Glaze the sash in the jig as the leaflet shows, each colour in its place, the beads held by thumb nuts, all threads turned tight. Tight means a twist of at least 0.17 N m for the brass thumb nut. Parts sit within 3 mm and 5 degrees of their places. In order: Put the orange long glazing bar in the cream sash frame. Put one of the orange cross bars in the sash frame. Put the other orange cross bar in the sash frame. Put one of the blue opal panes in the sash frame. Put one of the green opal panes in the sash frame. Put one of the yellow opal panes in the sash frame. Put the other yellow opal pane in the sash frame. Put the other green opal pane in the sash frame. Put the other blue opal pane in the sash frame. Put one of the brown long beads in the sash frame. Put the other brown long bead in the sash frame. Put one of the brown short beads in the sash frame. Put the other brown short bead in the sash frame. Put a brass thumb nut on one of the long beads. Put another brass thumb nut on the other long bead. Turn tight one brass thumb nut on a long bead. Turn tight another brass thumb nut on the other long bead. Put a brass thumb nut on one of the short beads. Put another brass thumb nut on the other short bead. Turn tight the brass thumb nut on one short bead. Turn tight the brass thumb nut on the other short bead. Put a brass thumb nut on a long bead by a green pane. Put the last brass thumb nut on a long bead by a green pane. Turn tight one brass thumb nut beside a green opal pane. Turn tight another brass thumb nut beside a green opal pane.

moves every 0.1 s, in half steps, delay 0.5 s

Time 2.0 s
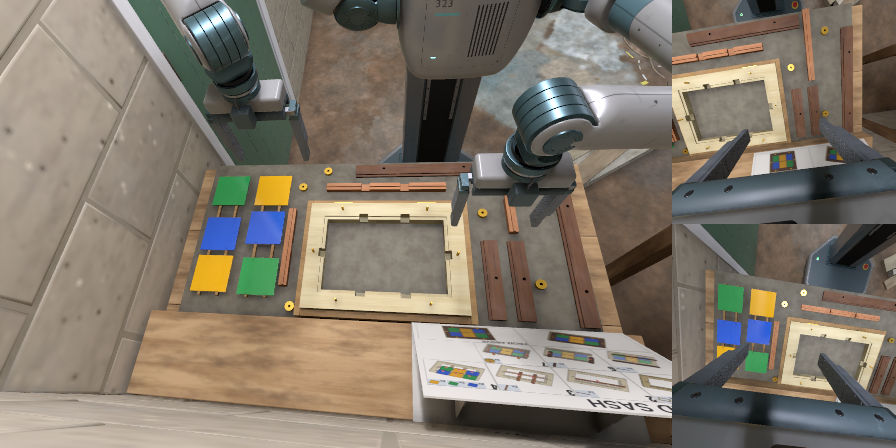C561 R446640365500600500600500491128e409557440 L549653326500600500600500491128e631604340

hold
R501496503 L501496503
R503488503e502490494 L503488503e498492499
R503478503e502480494 L503478503e498482499
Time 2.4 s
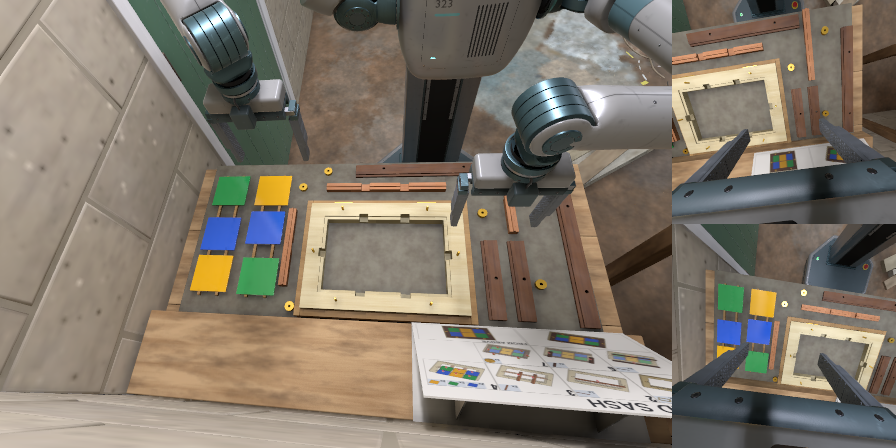C561 R446640365500600500600500491128e408557440 L549653326500600500600500491128e631604339

R503466503e500466494 L503466503e498470499
R503454503e500456494 L503456503e498460499
R501444503e502448494 L502446501e498450499
R501434503e504444495 L502436501e496442500
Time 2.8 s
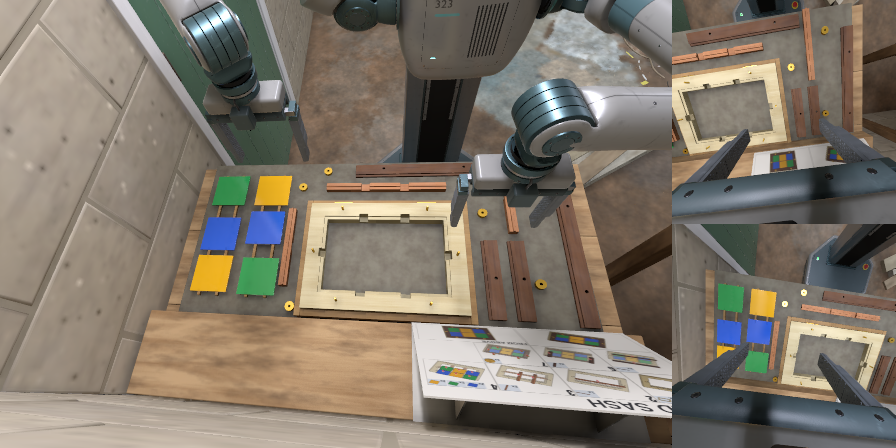C561 R446640365500600500600500491128e408557440 L549653326500600500600500491128e631604339

R502434501e504442495 L502434501e496442500
R504434501e504442495 L503434503e496442500
R504442501e502444494 L503442503e498448499
R503444503e500446494 L503444503e498448499
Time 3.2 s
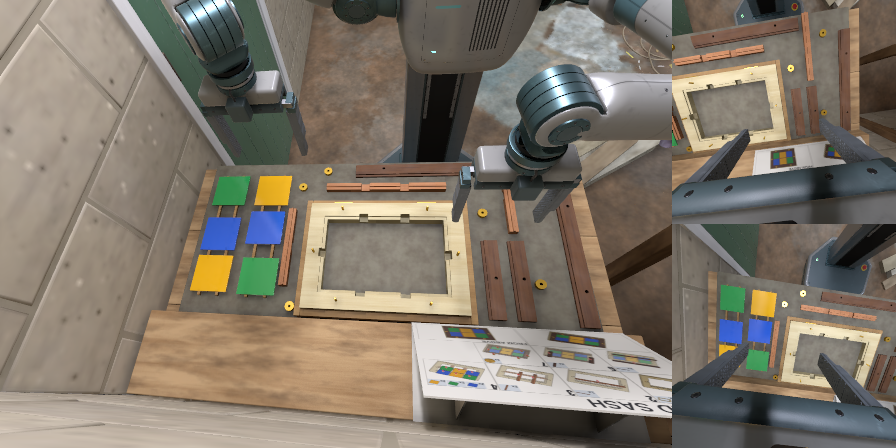C561 R446635365500600500600500491128e408553440 L549647326500600500600500491128e631599339

R501444503e500444494 L502444501e498448499
R501442503e500442494 L502442501e498444499
R501440503e502440494 L501440503e498444499
R503438503e502442494 L503438503e498444499
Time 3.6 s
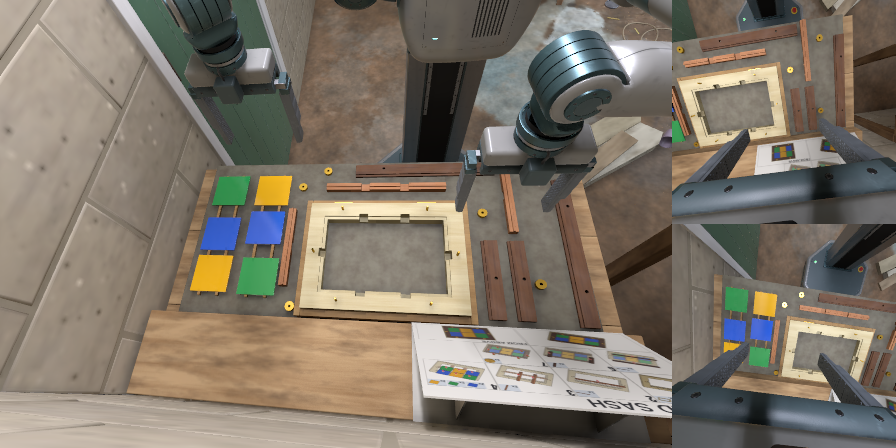C561 R446624365500600500600500491128e409544441 L549637326500600500600500491128e631590340

R503440503e502444494 L503442503e498446499
R504442501e500446494 L503444503e498448499
R504442501e501444492 L504444501e498446499
R504442501e501442492 L502442501e498444499
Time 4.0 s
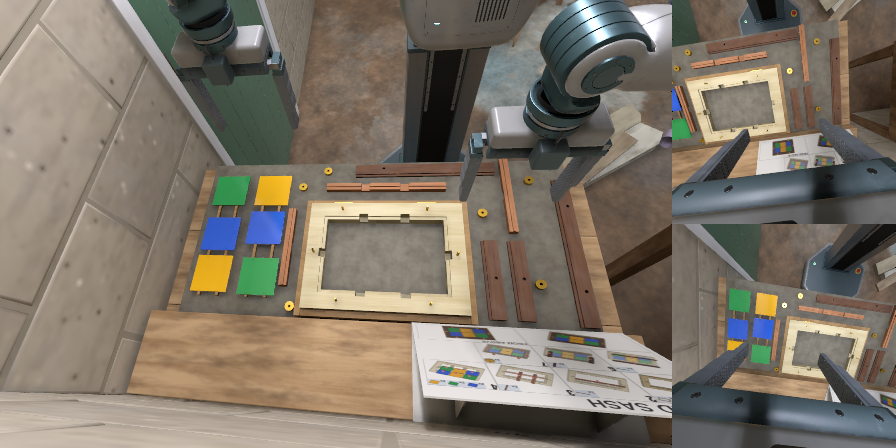C561 R446616365500600500600500491128e409535441 L549628326500600500600500491128e631581340

R503440503e502440494 L502440501e498444499
R503440503e502442494 L503440503e496444499
R501440503e502444494 L503440503e498446499
R501444503e500446494 L503444503e498448499
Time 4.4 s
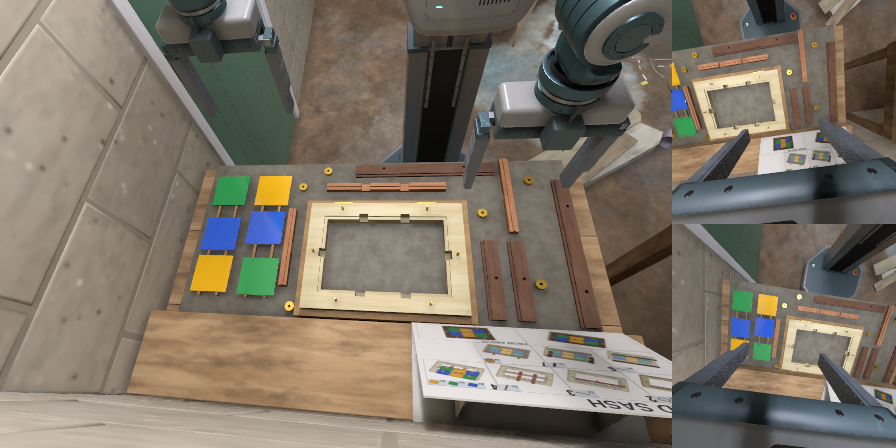C561 R446606365500600500600500491128e409526441 L549619326500600500600500491128e631571340

R501444503e500444494 L503444503e498448499
R503442503e502442494 L501442503e498446499
R503442503e503442493 L501442503e496446499
R503442503e503444493 L503444503e498446499
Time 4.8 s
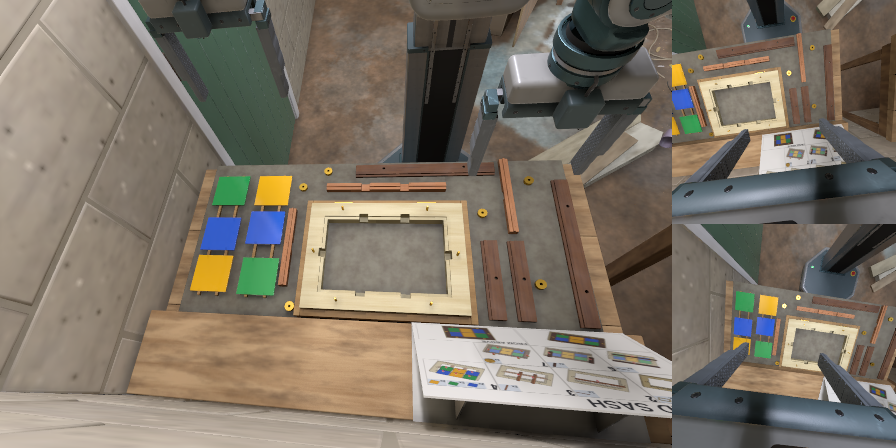C561 R446597365500600500600500491128e409516441 L549610326500600500600500491128e631562340

R503444503e501446492 L503444503e498448499
R503446503e501446492 L503448503e498450499
R504452501e499448491 L504452501e498452499
R504462501e500454489 L504462501e499460497
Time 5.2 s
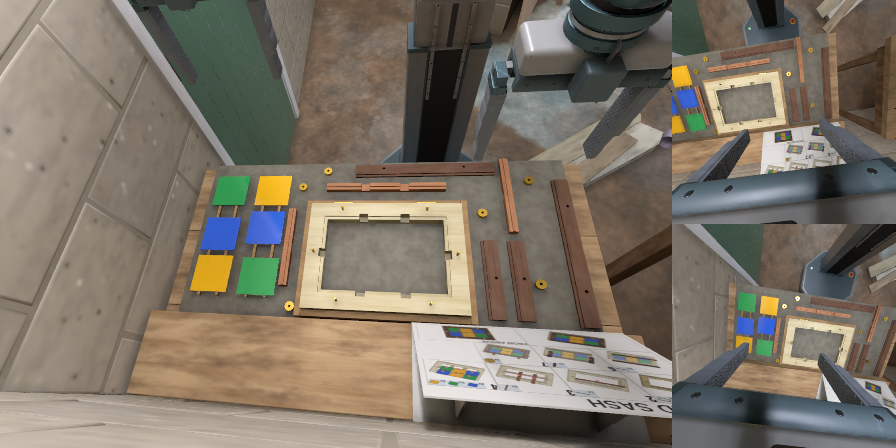C561 R446588365500600500600500491128e409507441 L549601326500600500600500491128e631553340

R503474503e499468491 L504474501
hold
hold
hold
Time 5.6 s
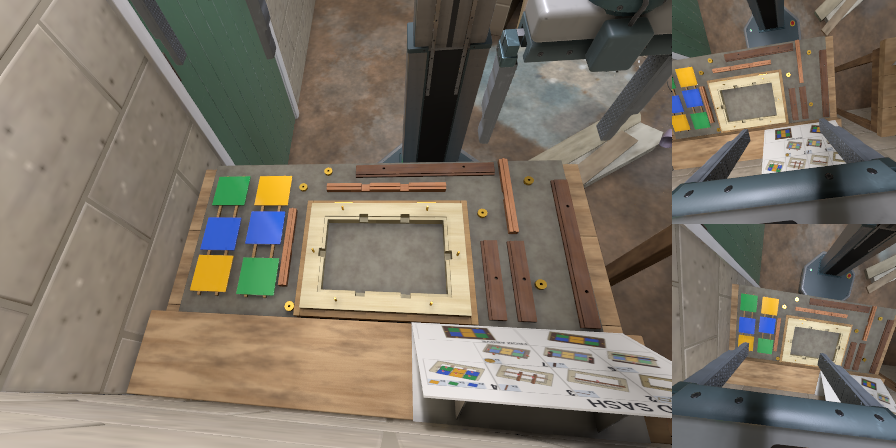C561 R446579365500600500600500491128e409499441 L549592326500600500600500491128e631544340

hold
R504496501
R507496503499502497500
R514498503500504494500
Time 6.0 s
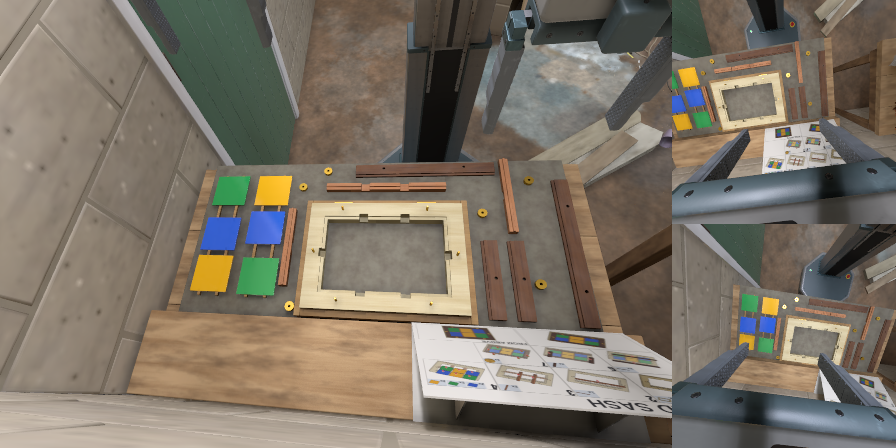C561 R446576365500600500600500491128e408493440 L549588326500600500600500491128e631539339

R523502507500508489500
R531502508500512483500e495510502
R542504507500516478500e492512505
R550502508500520472500e488516508
R559500507500524466500e483522511
R567496508500528461500e480528514
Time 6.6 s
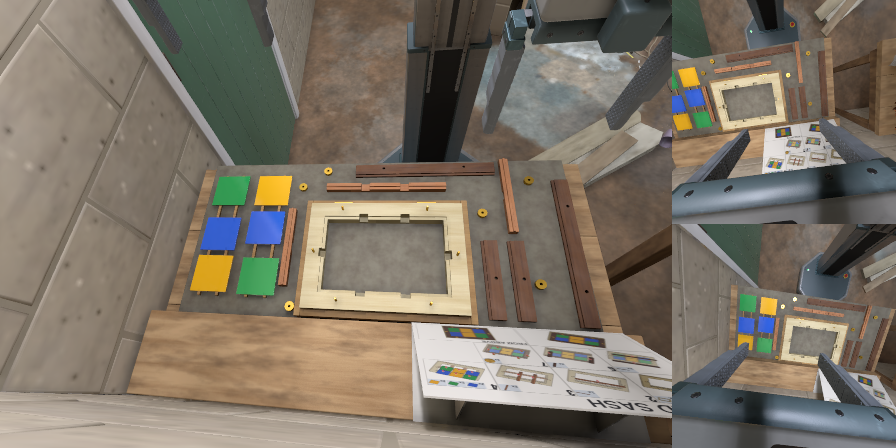C561 R447576365502600500599498490128e408493440 L549588326500600500600500491128e631539339

R574492507502532456500e479530516
R582484503504538450500e477536515
R588476499508542445500e475540516
R589466495509546442500e474544518
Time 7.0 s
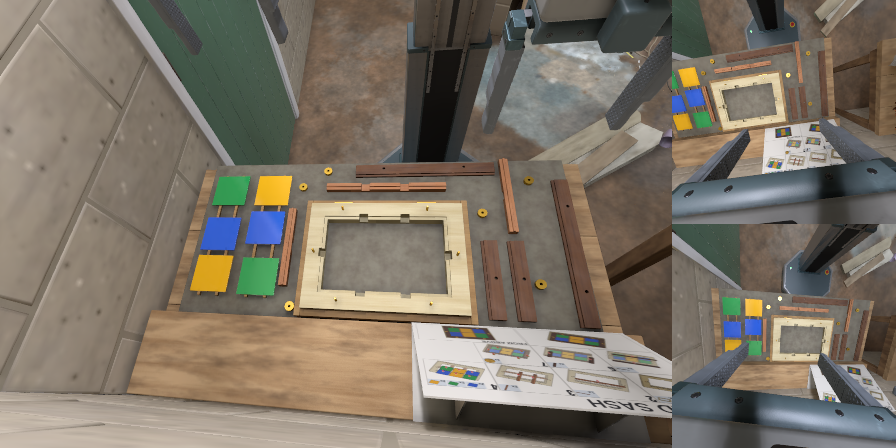C561 R453576366515599499597485481128e407495442 L549588326500600500600500491128e631539339

R589456491513548437500e471550519
R587444486517552432500e471554521
R582434482523554427500e471558521
R574422474527556423500e471564521
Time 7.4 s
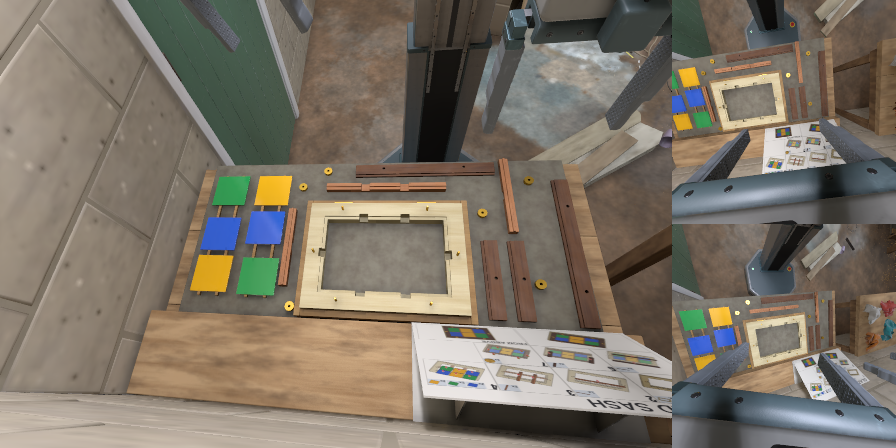C561 R465575366538592495585463463128e403499445 L549588326500600500600500491128e631539339

R561414468532558420500e471570521
R547408460538560416500e471576519
R531406452546560413500e472578517
R514406445554560409500e473584515
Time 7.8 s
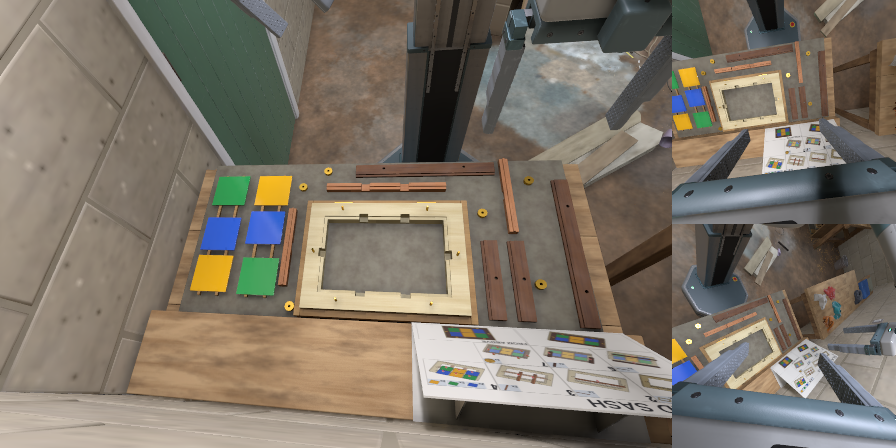C561 R479569364566574487554441440128e399507449 L549588326500600500600500491128e631539339

R495412440559558405500e475588514
R478424438565554403500e475596514
R463440435572552401500e479598511
R451460432576548400500e483600506
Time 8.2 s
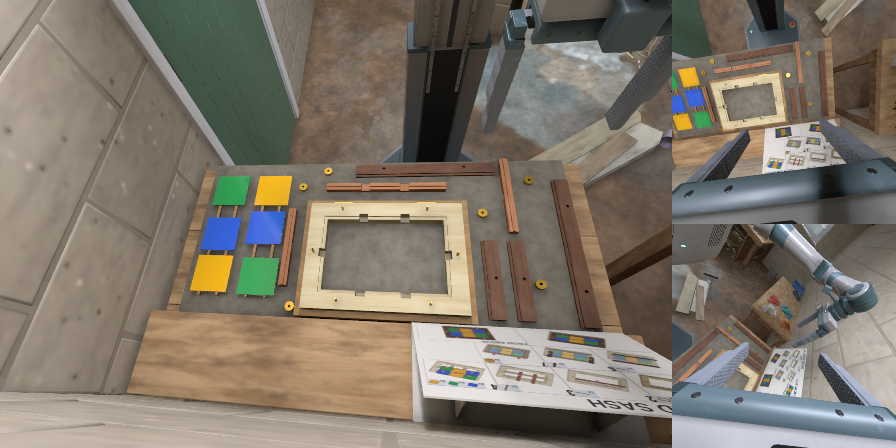C561 R489555358586543472503442419128e395517453 L549588326500600500600500491128e631539339

R444484434583542399500e486602503
R441510435588538398500e492604499
R437540435594536399500
R428574430599538403500
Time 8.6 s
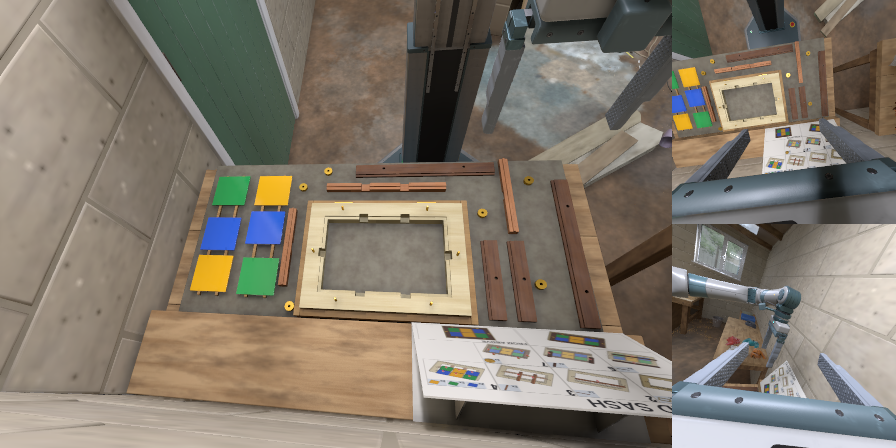C561 R487541348587509452453484413128e391530456 L549588326500600500600500491128e631539339

R417606426600542410500
R417632432599544418500e506594483
R426656446600542427500e507592481
R444674466600538433500e508586478
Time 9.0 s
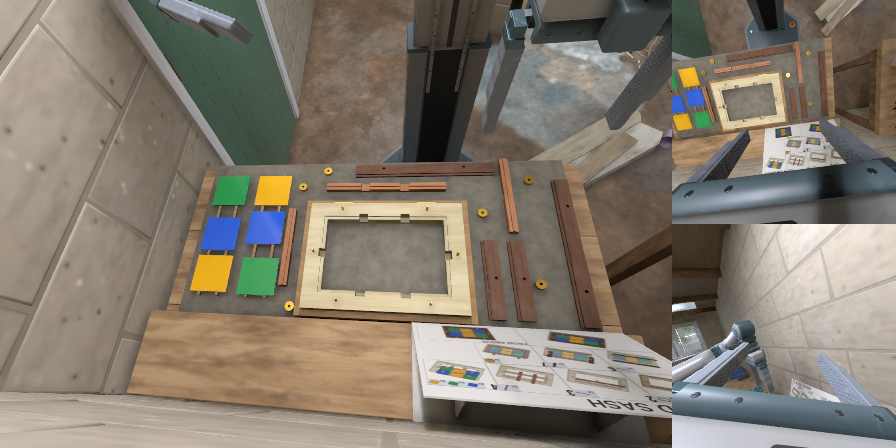C561 R478539336572490431445552435128e388545457 L549588326500600500600500491128e631539339

R464682487602532438500e511580472
R473686503600530446500e515576467
R468686511595532457500e516572463
R458684516590534470500e517568460
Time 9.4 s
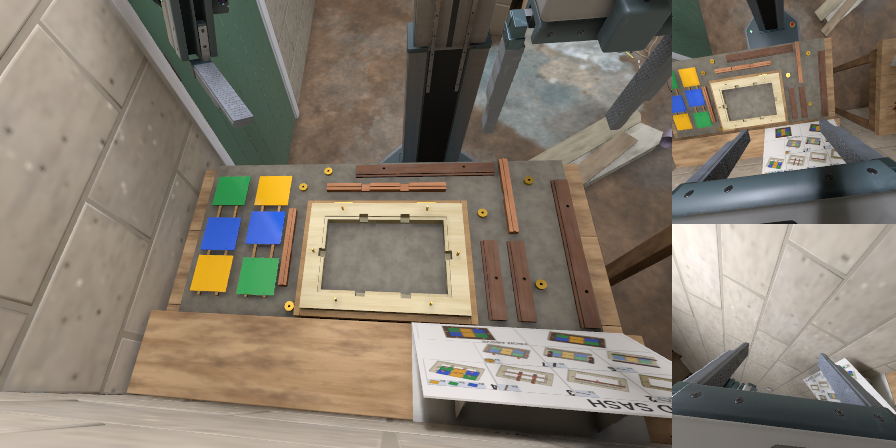C561 R465556324551502414477596488128e388560456 L549588326500600500600500491128e631538339

R453678523586534477500e519564456
R455670534584532482500e522564453
R461668545584536482500e525566452
R466660549579544483500e528570455
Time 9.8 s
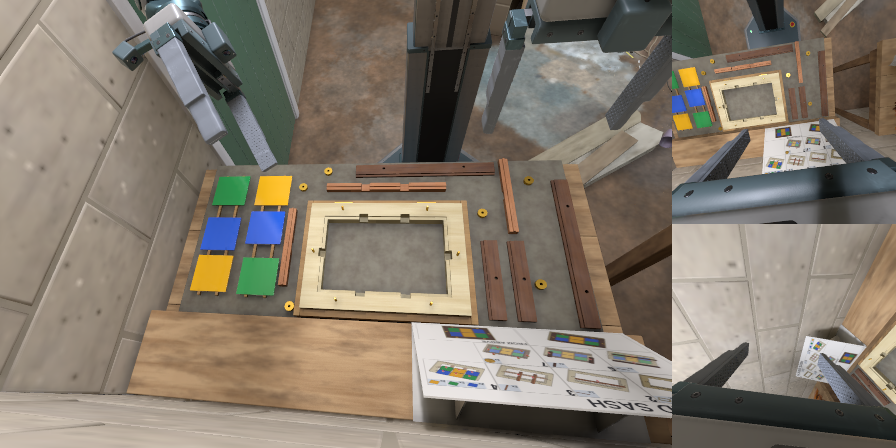C561 R457586321541535416514589544128e390573452 L549588326500600500600500491128e631539339

R469648548570554484500e532574461
R470634546561560487500e533574470
R470620544553562490500e534572477
R474612546547562494500e534566479
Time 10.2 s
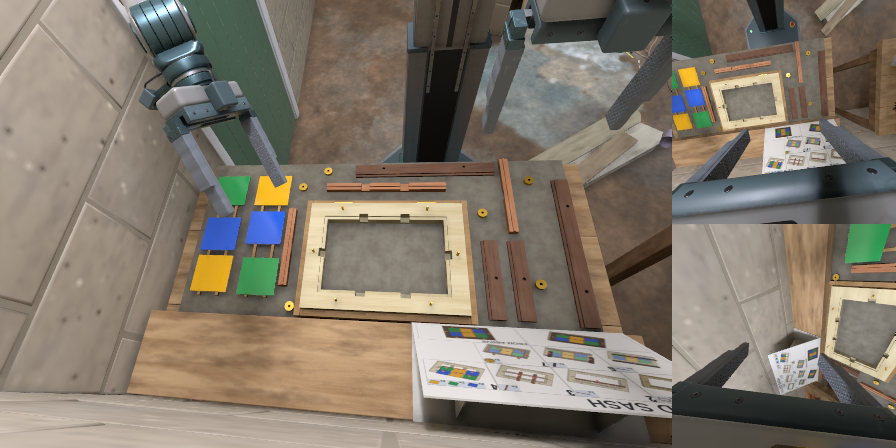C561 R450615324535566434537556575128e392583447 L549588326500600500600500491128e631539339

R476604547544562497500e535564481
R480596548541560498500e534560483
R483586549539558500500e534558485
R485580550535554503500e533554487
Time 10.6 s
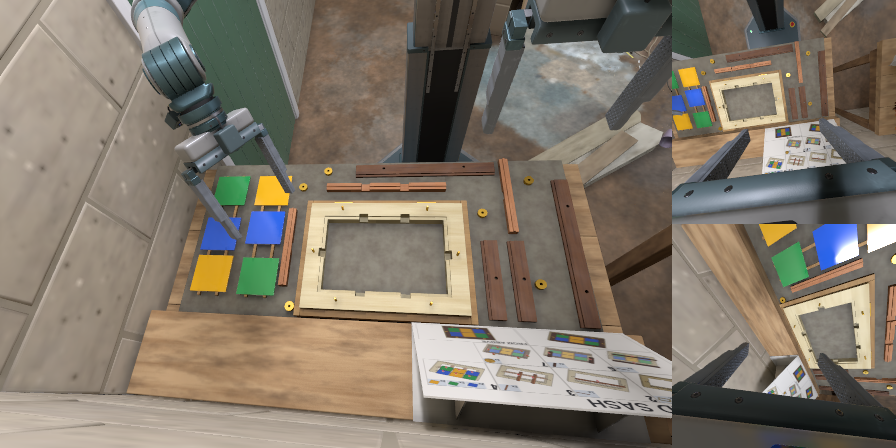C561 R444640331527585455563520575128e396594441 L549588326500600500600500491128e631539339

R488572549531550503500e532550489
R489564547528548504500e531546490
R491558546526544505500e530542490
R494550545523540507500e527536491
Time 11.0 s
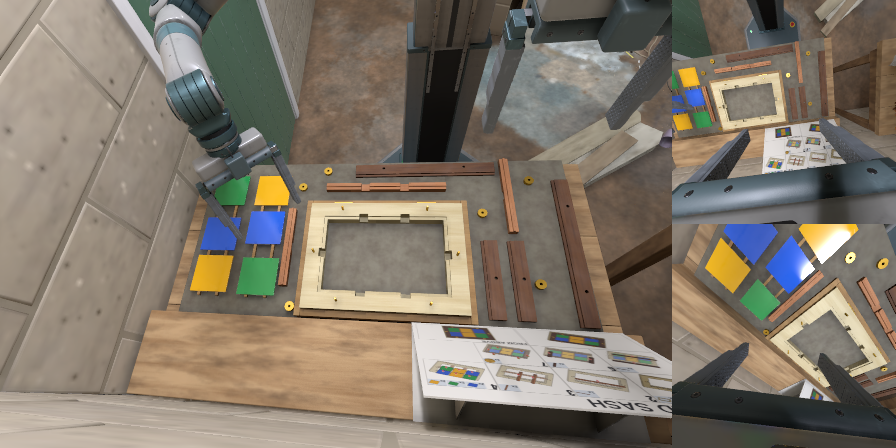C561 R440657338517594470586502552128e401604439 L549588326500600500600500491128e631539339

R495544541521536506500e525532490
R497536537519532507500e524528492
R499532532517528506500e522526491
R500526528513524505500e518522492
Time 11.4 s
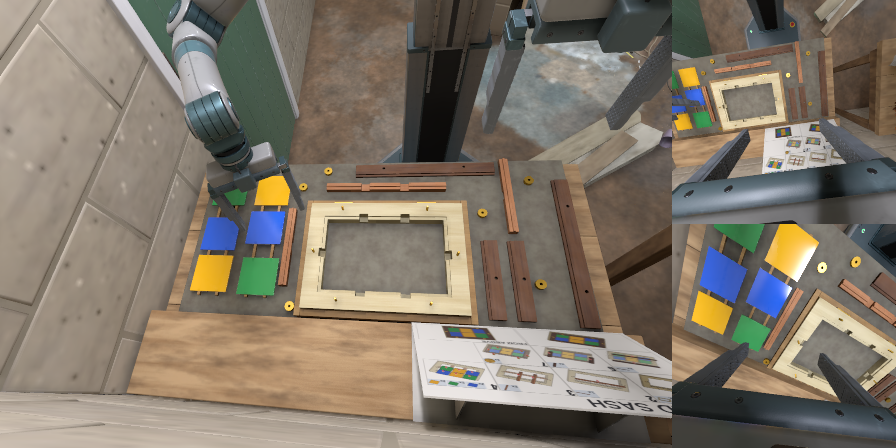C561 R438669346509598483597496525128e406612438 L549588326500600500600500491128e631539339

R500520523511520504500e515518495
R499514519507516503500e512514496
R499508515505510504500
R501504509503506503500
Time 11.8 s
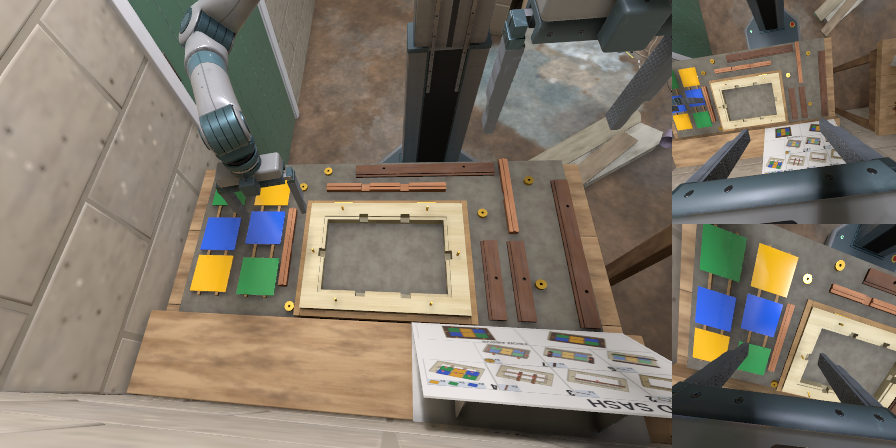C561 R437677352504600494600497504128e410617438 L549588326500600500600500491128e631539339

hold
R503498503
hold
hold
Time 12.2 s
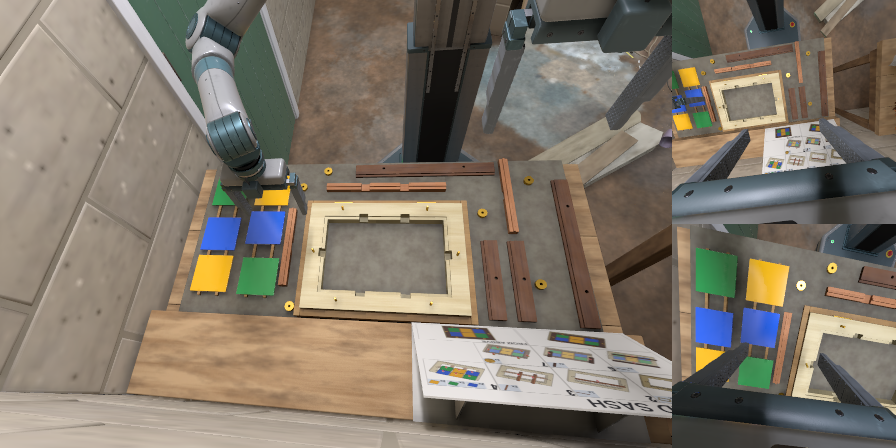C561 R437680356501600499600499493128e412620438 L549588326500600500600500491128e631539339

hold
hold
R503496503
R503494503
hold
R503496503
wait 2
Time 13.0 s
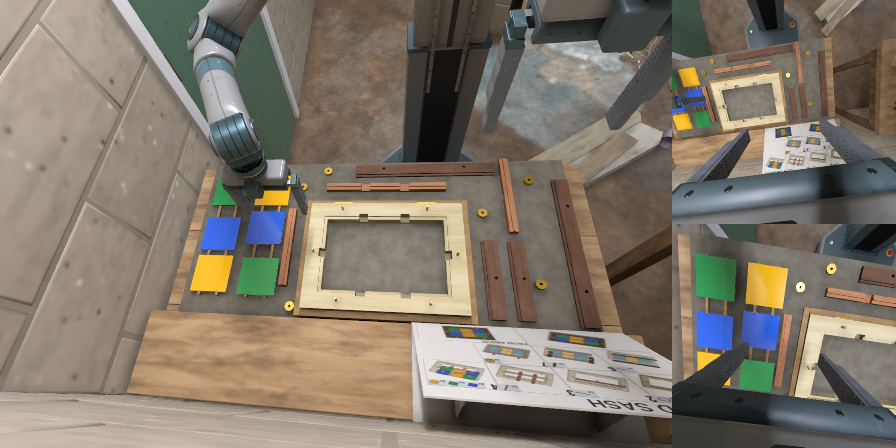C561 R437681356500600500600500491128e413620438 L549588326500600500600500491128e631538339

L500504506500498500460e496494500
L496512511500494500460e497490501
L486534525500484500460e491488501
L475556538500474500460
L462586554500460500462
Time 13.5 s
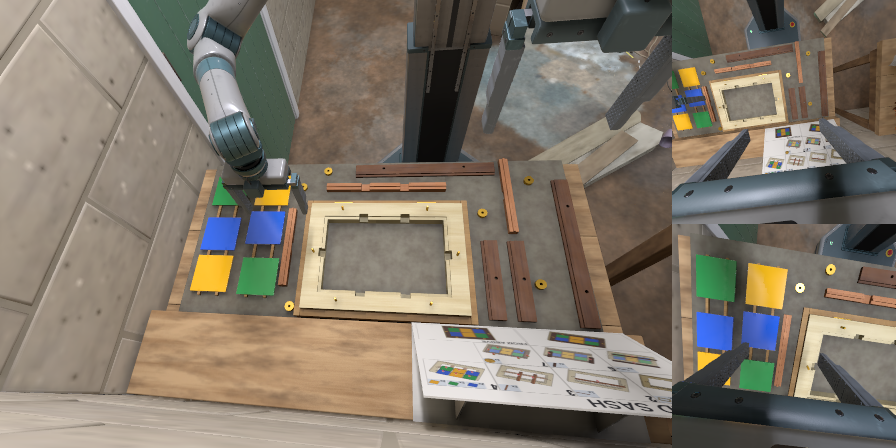C561 R437680357500600500600500491128e413620438 L549588326500600500600500491128e631538339

L451608567499452502500
L446624576499446502500
L442630579499444502500
L444632581500442500500
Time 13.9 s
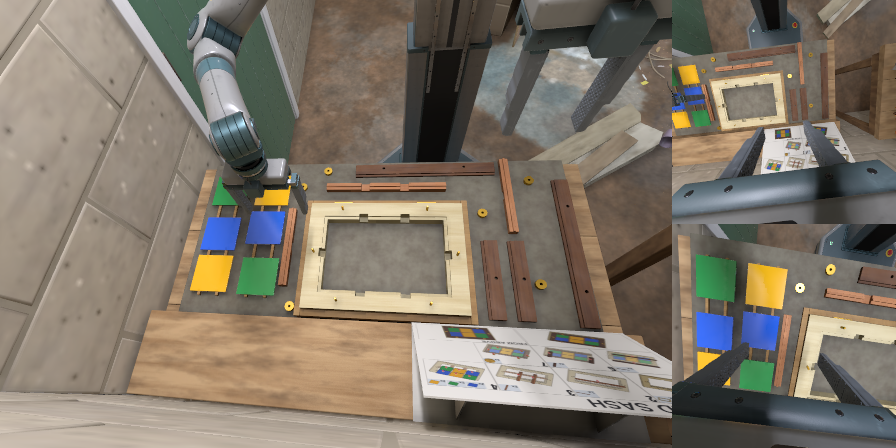C561 R437680357500600500600500491128e413620438 L548591328500600500600500496056e631537340

L444632581500442500500
L442634581499440502500e432604500
L442636581499440502500e430610505
L442640581499442502500e427616513
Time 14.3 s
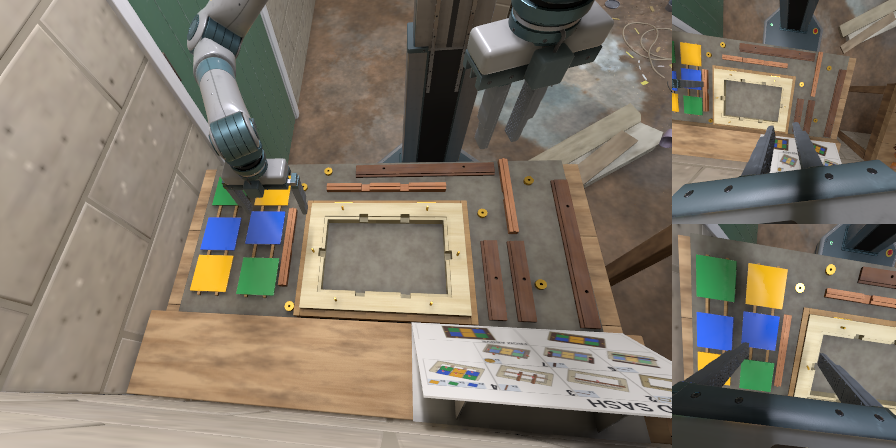C561 R437680357500600500600500491128e413621438 L540609338500600500597500522033e626543338

L442640579499442502500
L442642581499442502500
L442644581499442502500
L442646581499442502500
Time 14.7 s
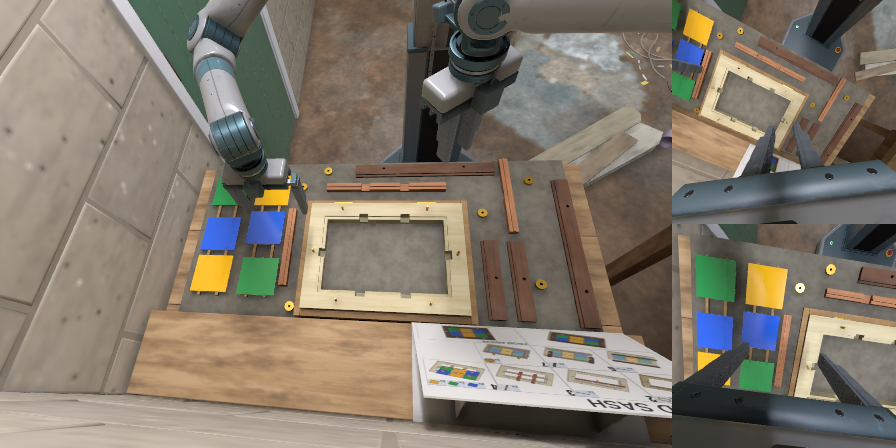C561 R437680357500600500600500491128e413621438 L530631351501600500585499553033e615557337

L442648579499442502500
L442648579499442502500
L445646578499442502500
L450632571499448502500
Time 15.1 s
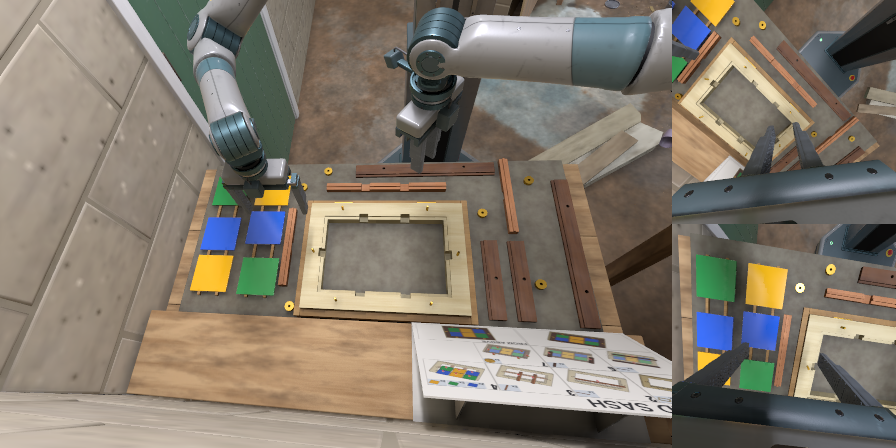C561 R437680357500600500600500491128e413620438 L520654363501600500563499578033e603575340

L458612561497456501500
L471578543497470501500
L482548525497482501500
L493522512
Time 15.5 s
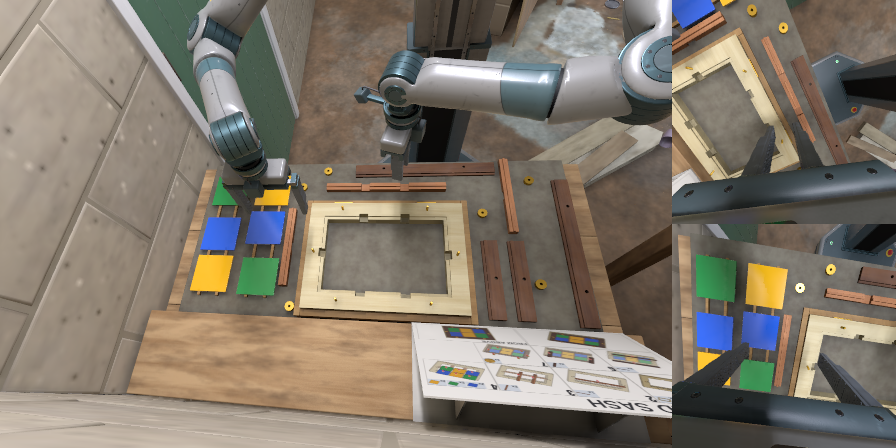C561 R437680357500600500600500491128e413620438 L511679376501600501535499594033e591595348

L498508506499496502500
hold
hold
hold
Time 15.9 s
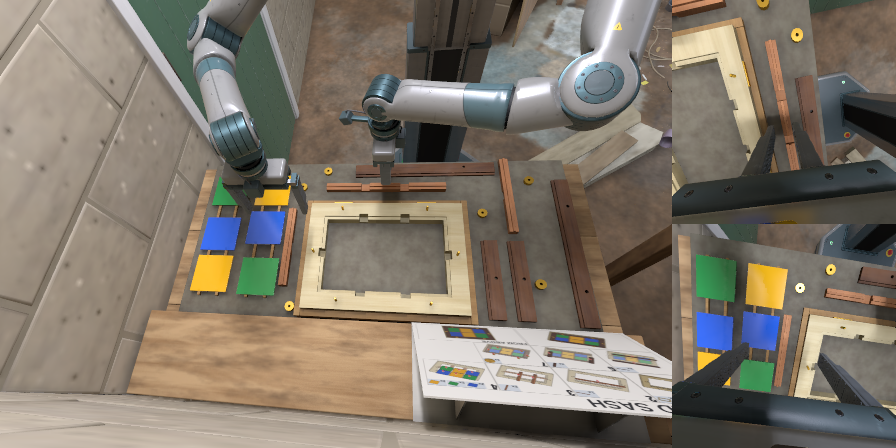C561 R437680357500600500600500491128e413620438 L504695385501600500513500599033e583610359

hold
hold
hold
L503496503
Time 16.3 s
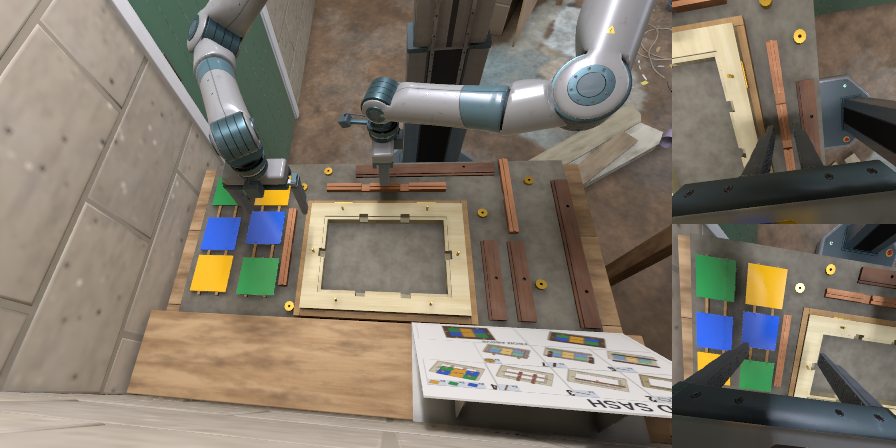C561 R437680357500600500600500491128e413621438 L503698386500600500509500600033e582613360

L505496504
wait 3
L502498501
hold
hold
L502508501
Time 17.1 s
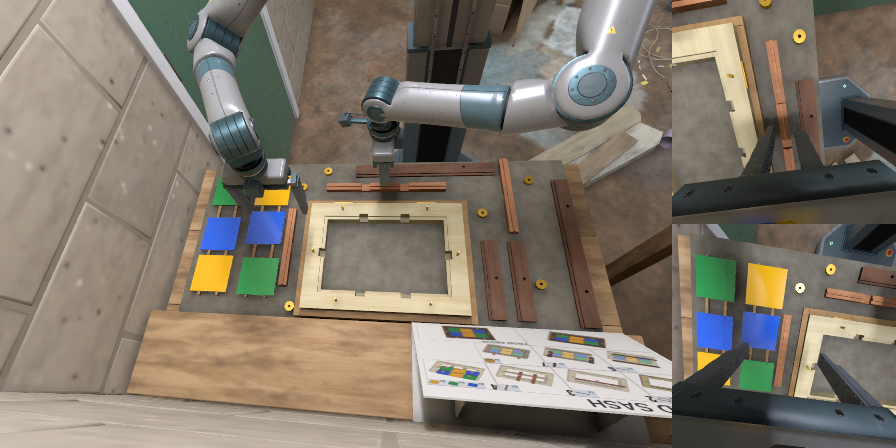C561 R437680357500600500600500491128e413620438 L503698386500600500509500600033e582613360

L500518500
L500536500
L500546500
L501554503
L501554503
L502544501499500502500
L502532501
